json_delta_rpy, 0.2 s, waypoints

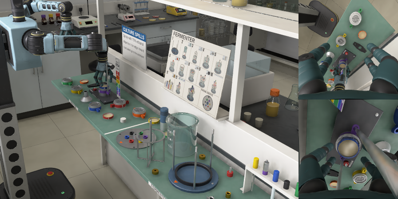R 500 -46 97, 0 0 -100, -94 -35 0, 60, tips 19 -38 131, 19 38 131, -19 38 131, -19 -38 131. L 385 205 310, 0 0 -100, 83 56 0, 78, tips 19 47 131, 19 -47 131, -19 -47 131, -19 48 131. Base. Camera -404 -2007 925, 49 77 -41, 85 -53 0

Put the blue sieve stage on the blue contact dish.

{"right": {"position": {"x": -1.3, "y": -1.8, "z": 68.4}, "rotation": {"roll": 0.0, "pitch": 0.1, "yaw": 0.1}, "thumb": {"thumb_x": 0.0, "thumb_y": -0.4, "thumb_z": 0.0}, "ring": {"ring_x": 0.0, "ring_y": -0.1, "ring_z": -0.1}}, "left": {"position": {"x": -0.2, "y": -0.2, "z": 0.1}, "thumb": {"thumb_x": 0.0, "thumb_y": -0.1, "thumb_z": 0.0}, "index": {"index_x": 0.0, "index_y": 0.4, "index_z": 0.0}, "middle": {"middle_x": 0.0, "middle_y": -0.5, "middle_z": -0.1}, "ring": {"ring_x": 0.0, "ring_y": 0.2, "ring_z": 0.0}}}
